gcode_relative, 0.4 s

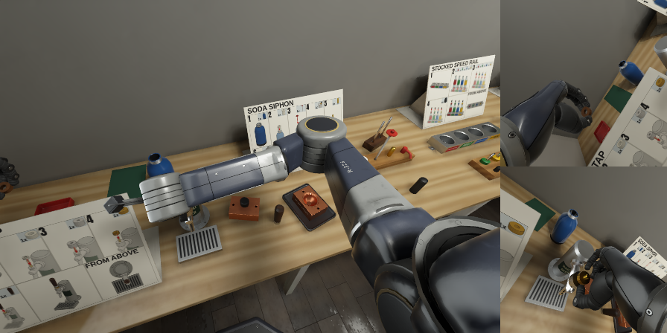R 452 52 219, 0 0 -100, 99 -11 0, 22, tips 17 21 107, 17 71 108, 6 44 71, -10 40 63, -22 40 56. L 492 364 377, 32 12 -94, -89 39 -25, 14, tips 15 -31 124, 23 -60 125, 7 -60 125, -10 -43 56, -22 -42 51. Base. Head -17 49. Camera 108 -20 726, 63 -20 -75, -30 -95 0

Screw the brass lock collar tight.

T1 G91 G1 X1.3 Y0.7 Z-0.7 A0.2 B0.1 C42.7 S20.9
T1 M100 (middle) 0.0 -0.1 1.2
T1 M100 (ring) 0.1 -0.2 1.7
T1 M100 (little) 0.0 0.8 1.5
T2 G91 G1 X-0.3 Y-0.4 Z0.2 A0.0 B0.0 C0.0 S0.2
